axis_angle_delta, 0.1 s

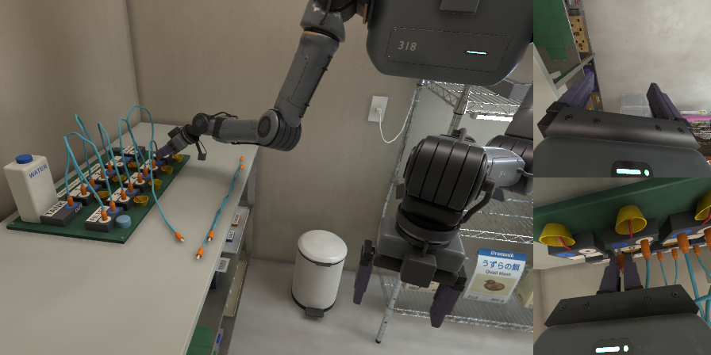R -4 -798 79, 16 -78 -60, 98 21 0, 12. L 534 -31 226, 0 0 -100, 0 100 0, 94. Base. Camera 905 -124 590, -84 -25 -48, -32 95 6

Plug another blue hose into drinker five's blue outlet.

right position: 0.0 0.0 0.0; rotation: 0.77 0.33 0.54 0.1; gripper: 0.0
base: 0.0 0.0 0.0
